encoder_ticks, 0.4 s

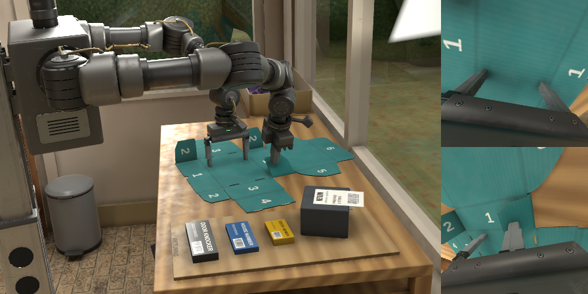R joints 91 11 -115 65 -53 20 -30, 625 -81 43, 0 29 -96, 1 -96 -29, 0. L joints 88 3 -109 81 -71 1 79, 522 42 15, 0 1 -100, -100 0 0, 109. Torso joints 795. Base. Camera 4 -1458 697, 29 88 -37, 94 -33 -6
3087,2168,735,2793,1450,2278,1710,0,3050,2079,802,2970,1244,2060,2948,109,795,0,0,2048

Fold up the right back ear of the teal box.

3120,2158,746,2806,1415,2283,1727,0,3039,2075,795,2960,1254,2054,2941,110,794,0,0,2048
